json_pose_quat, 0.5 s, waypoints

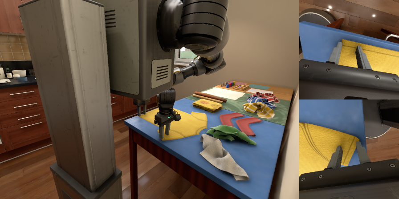R 263 -96 861, 0 0 -100, -97 23 0, 36. L 406 148 861, 0 1 -100, 97 -23 0, 36. Base. Camera -308 -358 1266, 80 50 -33, 53 -85 2
{"right": {"position": [0.263, -0.096, 0.861], "rotation": [0.001, 0.620, -0.785, 0.000], "gripper": 0.036}, "left": {"position": [0.406, 0.148, 0.861], "rotation": [0.004, -0.786, -0.619, -0.001], "gripper": 0.036}, "base": [0.000, 0.000, 0.000]}

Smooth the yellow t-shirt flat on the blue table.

{"right": {"position": [0.263, -0.096, 0.855]}, "left": {"position": [0.406, 0.148, 0.854]}}
